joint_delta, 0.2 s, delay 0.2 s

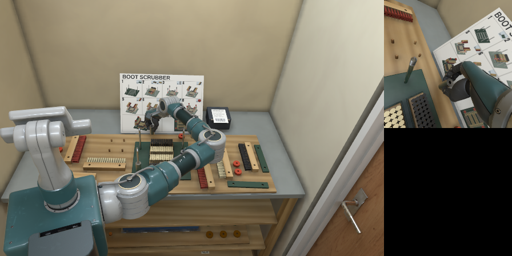R joints 80 68 -85 81 95 -49 -14, 610 -372 81, 0 0 -100, 92 39 0, 13, tips 16 36 123, 25 63 125, 5 63 125, -9 41 57, -21 40 52. Torso joints 680. Base. Camera -437 -106 996, 70 -32 -64, -36 -93 7

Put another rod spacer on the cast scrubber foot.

R507503503507497490507487t500511496i497490497m502493497r499502498l500500499 B500500500
